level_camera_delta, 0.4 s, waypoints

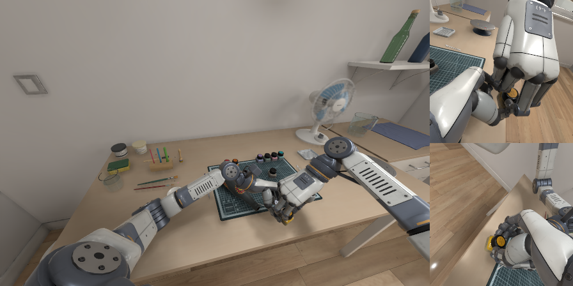R 225 413 241, 0 100 2, -94 1 -34, 23, tips 15 30 124, 24 67 125, 5 69 124, -11 43 56, -22 41 51. L 219 442 253, 41 63 -66, -85 -1 -53, 17, tips 14 -24 124, 16 -67 125, 7 -45 62, -10 -43 56, -22 -42 51. Camera 543, 0 56 83, 100 0 0

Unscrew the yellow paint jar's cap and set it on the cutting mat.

R500500499500500500485t505526490i498489497m501489496r500500500l500500500 L500500501500500500485t508459482i505535484m500500500r500500500l501501501
